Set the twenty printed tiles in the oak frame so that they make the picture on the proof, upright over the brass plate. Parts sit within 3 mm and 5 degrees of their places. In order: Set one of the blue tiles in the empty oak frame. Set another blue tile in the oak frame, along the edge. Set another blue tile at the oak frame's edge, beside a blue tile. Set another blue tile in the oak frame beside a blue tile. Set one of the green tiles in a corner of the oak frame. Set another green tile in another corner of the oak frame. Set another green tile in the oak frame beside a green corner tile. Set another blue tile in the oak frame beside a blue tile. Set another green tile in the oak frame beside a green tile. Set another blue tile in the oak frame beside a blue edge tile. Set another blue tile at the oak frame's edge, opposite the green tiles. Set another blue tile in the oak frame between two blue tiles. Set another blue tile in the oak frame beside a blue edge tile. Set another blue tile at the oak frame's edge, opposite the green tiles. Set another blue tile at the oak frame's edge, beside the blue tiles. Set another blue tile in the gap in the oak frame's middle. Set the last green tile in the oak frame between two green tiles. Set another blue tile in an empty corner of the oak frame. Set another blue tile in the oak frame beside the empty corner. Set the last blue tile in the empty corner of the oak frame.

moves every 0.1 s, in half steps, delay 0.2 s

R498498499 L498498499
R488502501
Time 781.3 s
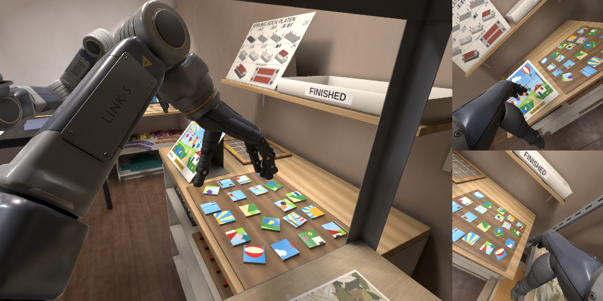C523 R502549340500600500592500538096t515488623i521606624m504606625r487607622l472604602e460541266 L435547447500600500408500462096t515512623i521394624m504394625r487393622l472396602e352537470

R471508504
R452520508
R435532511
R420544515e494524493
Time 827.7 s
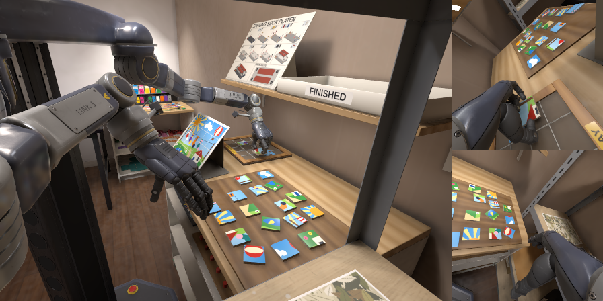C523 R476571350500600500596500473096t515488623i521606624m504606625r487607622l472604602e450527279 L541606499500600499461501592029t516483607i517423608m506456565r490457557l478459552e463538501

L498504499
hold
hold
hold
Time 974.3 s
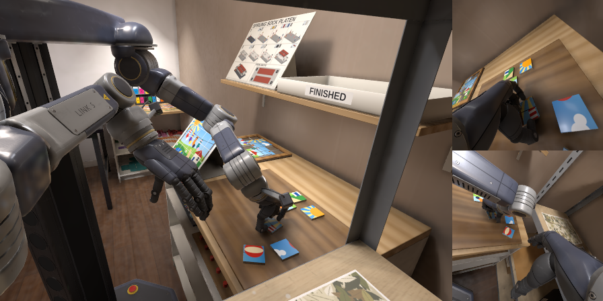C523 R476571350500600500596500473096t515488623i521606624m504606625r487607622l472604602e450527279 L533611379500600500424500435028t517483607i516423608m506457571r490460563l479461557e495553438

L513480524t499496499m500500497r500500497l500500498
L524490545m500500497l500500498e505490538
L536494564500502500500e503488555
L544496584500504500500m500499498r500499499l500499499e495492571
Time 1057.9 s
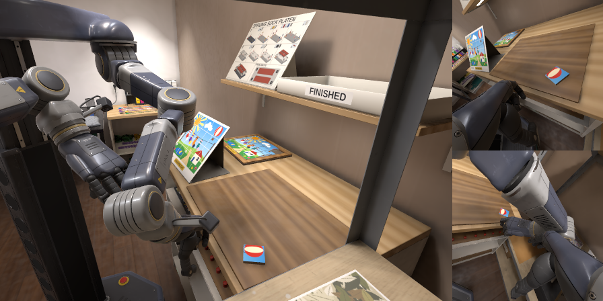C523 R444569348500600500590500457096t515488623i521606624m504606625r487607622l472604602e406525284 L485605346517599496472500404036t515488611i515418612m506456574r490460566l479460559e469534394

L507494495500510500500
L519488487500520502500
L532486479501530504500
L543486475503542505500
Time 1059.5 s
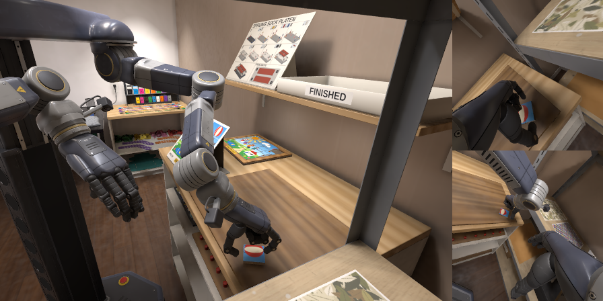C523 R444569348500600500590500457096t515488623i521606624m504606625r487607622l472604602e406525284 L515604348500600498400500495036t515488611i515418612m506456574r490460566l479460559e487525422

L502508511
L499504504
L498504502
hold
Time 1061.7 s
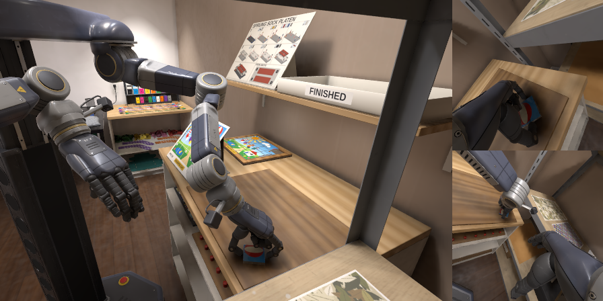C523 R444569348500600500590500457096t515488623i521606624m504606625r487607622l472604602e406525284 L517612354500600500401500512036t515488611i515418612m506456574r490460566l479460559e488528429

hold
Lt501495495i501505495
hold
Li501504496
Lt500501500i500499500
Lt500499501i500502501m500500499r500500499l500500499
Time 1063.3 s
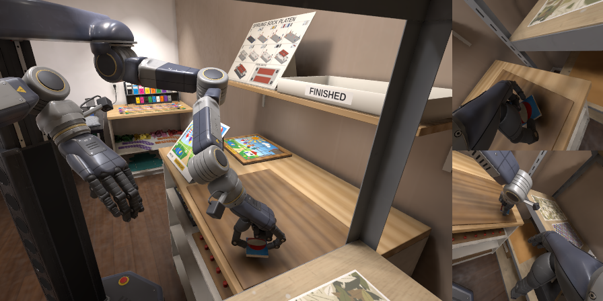C523 R444569348500600500590500457096t515488623i521606624m504606625r487607622l472604602e406525284 L519607355500600500400500509028t517482607i516423608m507456567r491460559l479459554e489524430

L577500579498478500500e505494540
L580500588500480500500m500500499r500499499e502498545
L579500594500484500500e502502545
L574500595500486498500e500498545
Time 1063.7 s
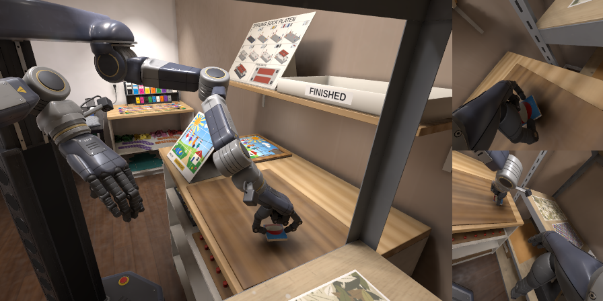C523 R444569348500600500590500457096t515488623i521606624m504606625r487607622l472604602e406525284 L534607369500600500400500493029t517482607i516423608m506455565r490459558l478458552e490524438

L570498598500486498500e498500544
L565498601500488500500e496502546
L560500604500490500500e494504546
L554498607500490498500e492504545
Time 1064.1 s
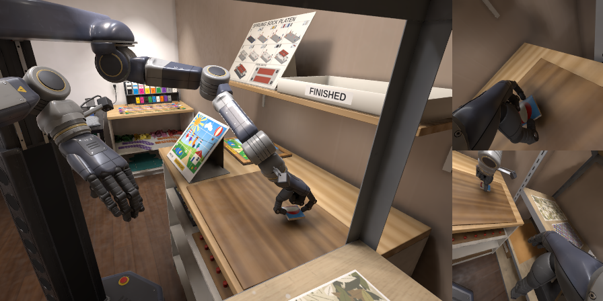C523 R444569348500600500590500457096t515488623i521606624m504606625r487607622l472604602e406525284 L551607390500600500402500481029t516482607i516423608m507455564r490458557l478458552e490523449

L547498610500490498500e490504545
L541498611500492500500e490502543
L536498614500492500500e488504543
L532496618500494498500e483504548
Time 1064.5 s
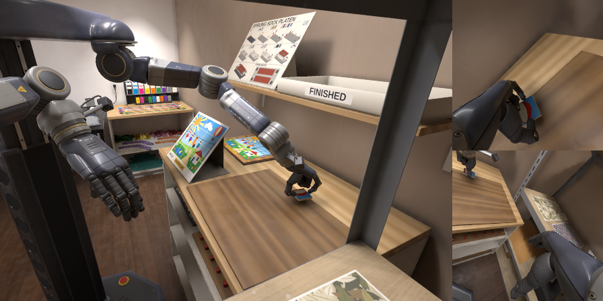C523 R444569349500600500590500457096t515488623i521606624m504606625r487607622l472604602e406525284 L564607414500600500404500473029t516482607i516423608m507455564r490458557l478458552e488524460

L523498618500494498500e481504547
L515498617500494500500e480504543
L511496618500496500500e478504543
L505496621500496498500e478506545
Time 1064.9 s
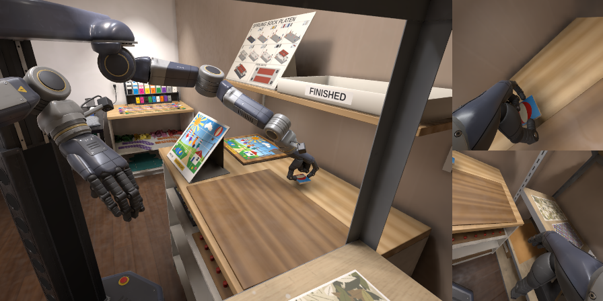C523 R444569349500600500590500456096t515488623i521606624m504606625r487607622l472604602e406525284 L571607440500600500405500468029t516482607i516423608m507455564r490458557l478458552e485524471

L499496620500496498500e474508544
L493494619500496500500e474508540
L486496619500496500500e473508538
L483496619e473510536
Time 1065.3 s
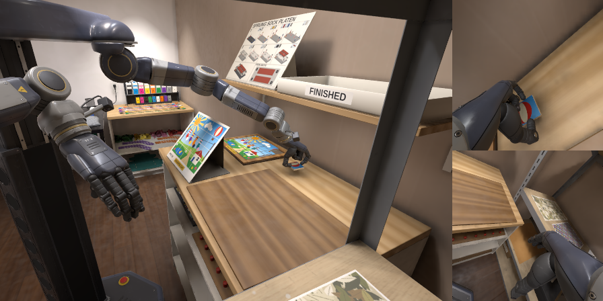C523 R444569349500600500590500456096t515488623i521606624m504606625r487607622l472604602e406525284 L573607467500600500406500465029t516482607i516423608m507455564r490458557l478458552e479525482

L477494618500498500500
L474496607500498500500
L476496589
L480494565
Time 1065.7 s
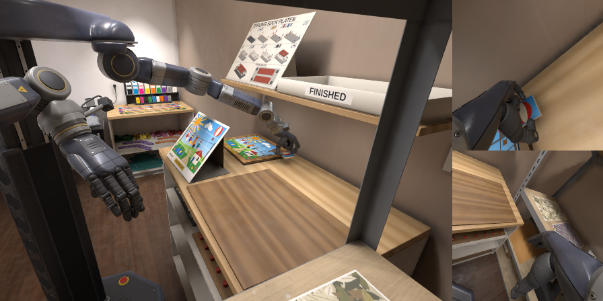C523 R444569349500600500590500457096t515488623i521606624m504606625r487607622l472604602e406525284 L570607493500600500407500463029t516482607i516423608m507455564r490458557l478458552e472527491

L486494544502498500500
L490500523
L495506507
hold
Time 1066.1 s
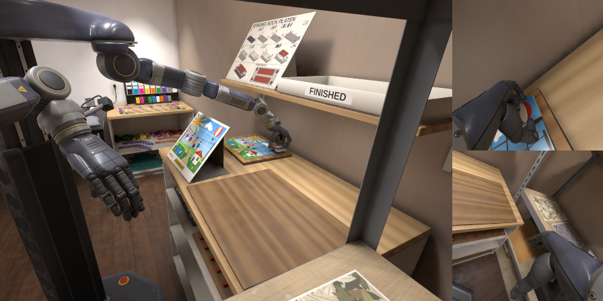C523 R444569349500600500590500457096t515488623i521606624m504606625r487607622l472604602e406525284 L566606509500600500407500462029t516482607i516423608m507455564r490458557l478458552e467529494

L498500498
hold
hold
hold
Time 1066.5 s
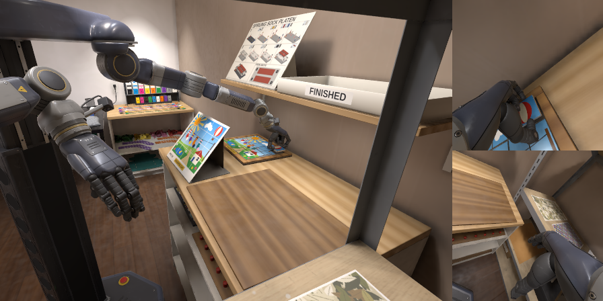C523 R444569349500600500590500456096t515488623i521606624m504606625r487607622l472604602e406525284 L566608510499600500407500462029t516482607i516423608m507455564r490458557l478458552e468530494

hold
Lt499496499r500499500
L496494497
hold
L496496497
hold
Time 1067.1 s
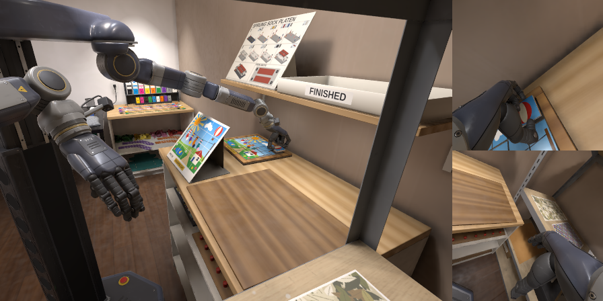C523 R444569349500600500590500457096t515488623i521606624m504606625r487607622l472604602e406525284 L566607510500600500407500462029t516482607i516423608m507455564r490458558l478458552e467530494

hold
L494504501
L491510503500502500500
L494512501
L496510499
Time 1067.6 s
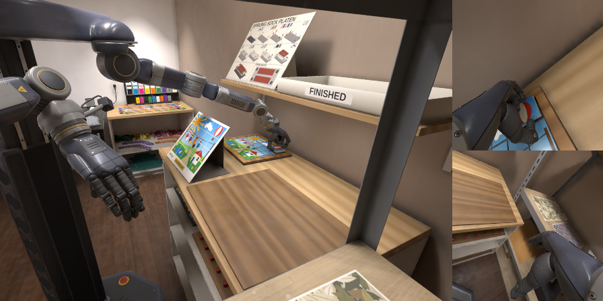C523 R444569349500600500590500457096t515488623i521606624m504606625r487607622l472604602e406525284 L565608510499600500407500462029t516482607i516423608m507455564r490457558l478458552e467530494

L498508498
L501504496
hold
L498498498
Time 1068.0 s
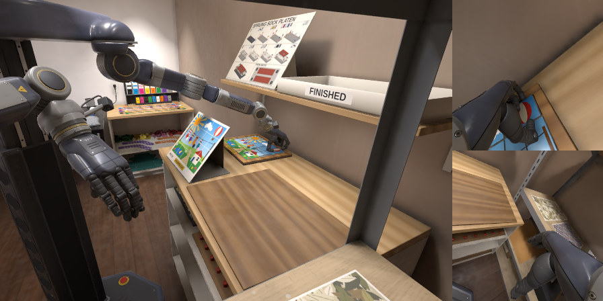C523 R444569349500600500590500457096t515488623i521606624m504606625r487607622l472604602e406525284 L565611510499600500407499463029t516482607i516423608m507455564r490457558l478458552e467532493

L498498500
hold
hold
Lt500497499i501504499
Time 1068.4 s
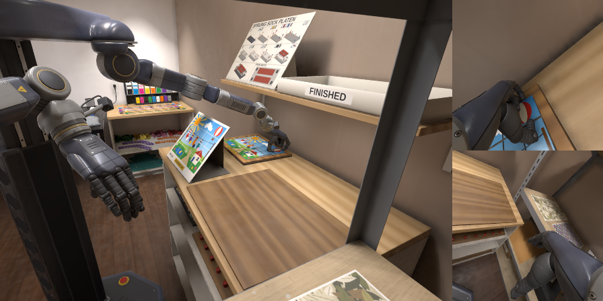C523 R444569349500600500590500457096t515488623i521606624m504606625r487607622l472604602e406525284 L566611510499600500407500463029t516482607i516423608m507455564r490457558l478458552e468533492

L496494499t500499500i500501500
L496492499t500501500i500499500
L498488500t499502501i499498502
L498484500t499504502i499496504
L496484497500502498500t499505505i499496505m500501504r500500502l500502502
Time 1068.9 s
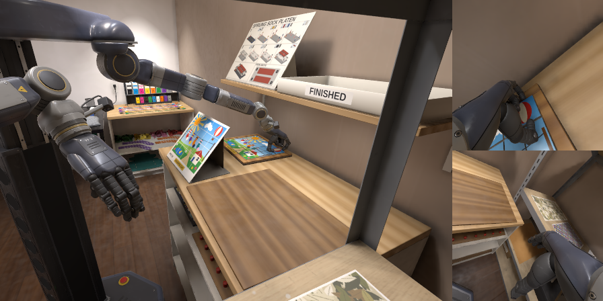C523 R444569349500600500590500457096t515488623i521606624m504606625r487607622l472604602e406525284 L566611510499600500407500463029t516483607i517423608m507455564r490457558l478458552e468532493

L495486495500508498500t500504504i499498503m500501507r500500504l500501503
L494486489500518500500m500501507r500502506l501503504e495494507
L488484465498528500500m500500505r500501504l501501505e485492518
L479482437498534500500m500500503
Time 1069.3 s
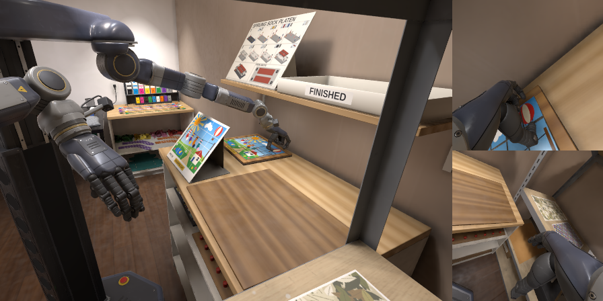C523 R444569349500600500590500457096t515488623i521606624m504606625r487607622l472604602e406525284 L566608510500600501406500466036t515488611i515418613m507456568r490458559l478460554e467531494

L469484413500532500500m500500502r500500502l500500503
L464486398500528500500
L454488394500522500500e482480521
L448486397500516500500r500501501e484472520
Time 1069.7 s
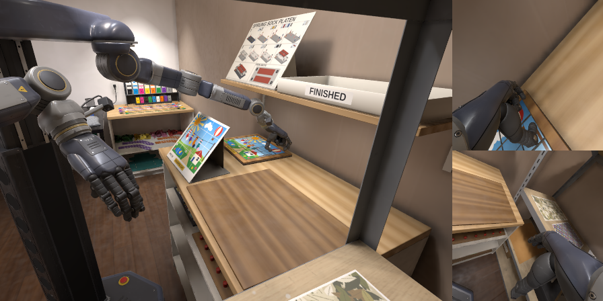C523 R444569349500600500590500457096t515488623i521606624m504606625r487607622l472604602e406525284 L562605497500600500401500488036t515488612i515418613m507457573r490459564l479461558e461529500

L436482407498514502500e476476522
L425480421498512502500e467484525
L425480454m500500501e461488525
L432482484500504500500e457490525
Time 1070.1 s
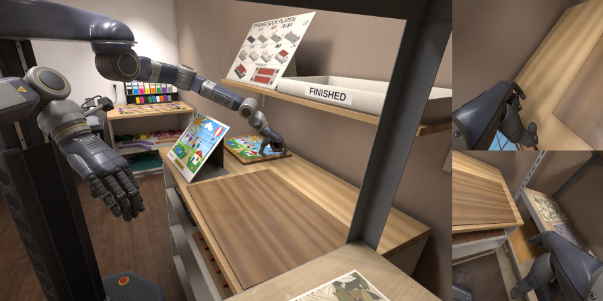C523 R444569349500600500590500456096t515488623i521606624m504606625r487607622l472604602e406525284 L551602475500600500400500502036t515488612i515418613m507457574r490460566l479461559e456524505

L451486501e466490518
L470492507
L485496503
hold
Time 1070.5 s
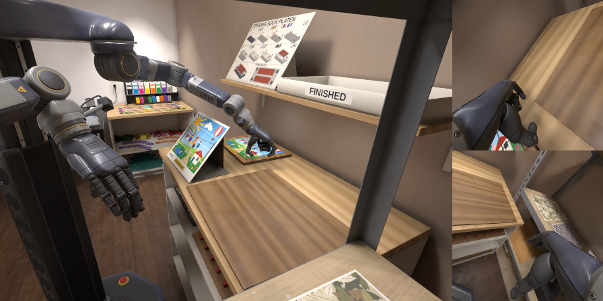C523 R444569349500600500590500457096t515488623i521606624m504606625r487607622l472604602e406525284 L537599470501600500400501506036t515488612i515418613m506457575r490460566l479461559e447521510

L498498500
hold
hold
hold
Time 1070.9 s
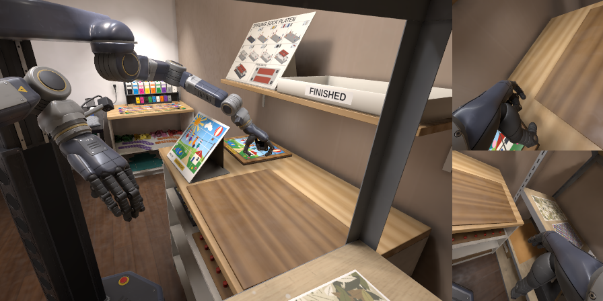C523 R444569349500600500590500456096t515488623i521606624m504606625r487607622l472604602e406525284 L535598470500600500400500506036t515488612i515418613m506457575r490460566l479461559e445521511

hold
L498500502
hold
L498498500
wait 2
L510494502498492500500
L522488504498482500500
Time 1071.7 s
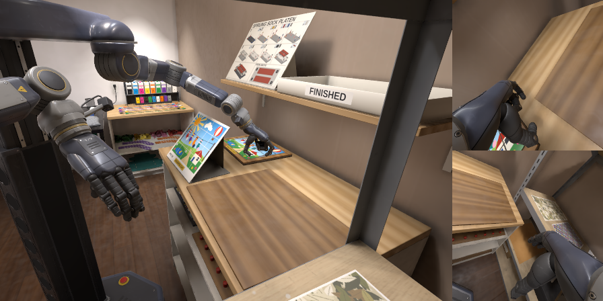C523 R444569349500600500590500457096t515488623i521606624m504606625r487607622l472604602e406525284 L535599471500600500400500506036t515488612i515418613m506457575r490460566l479461559e445521511

L529488507498470500500
L535490510496460499500
L528492513494452499500e530516481
L518494515494444499500e526516482
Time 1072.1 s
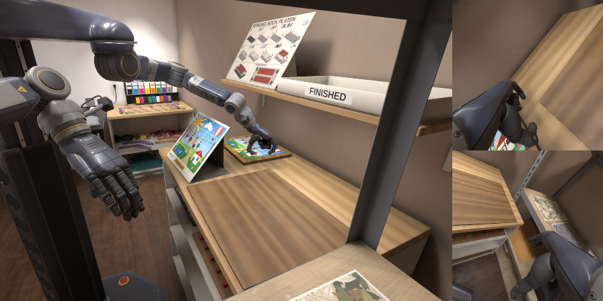C523 R444569349500600500590500457096t515488623i521606624m504606625r487607622l472604602e406525284 L540597472500600499400500492036t515488612i515418613m506457575r490460566l479461559e448523509

L507496518494442497500e521518484
L499496516495442495500e519520483
L491498517497442495500e519518483
L487500514497442495500e517518483
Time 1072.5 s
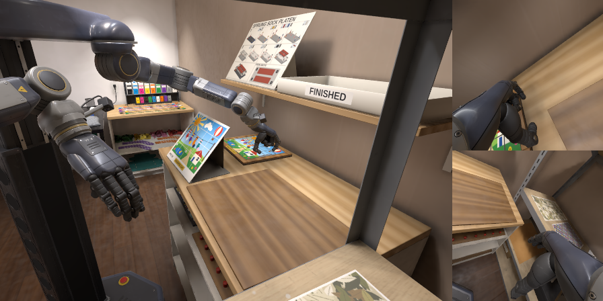C523 R444569349500600500590500456096t515488623i521606624m504606625r487607622l472604602e406525284 L545596475502600494411499453036t515488612i515418613m506457575r490460566l479461559e453526506

L483500515497442495500e517518483
L479502513497442495500e518520481
L479504513497440493500e518522479
L478504510497442493500e520516479
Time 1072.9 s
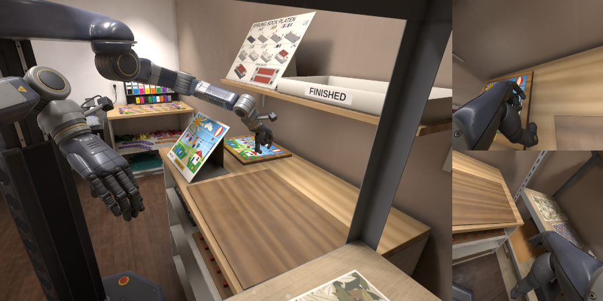C523 R444569349500600500590500457096t515488623i521606624m504606625r487607622l472604602e406525284 L543596479509599494440500420036t515488612i515418613m506457575r490460566l479461559e456531503

L480504509499450496500
L482506507499460496500
L487504504500472498500
L491502503500484498500
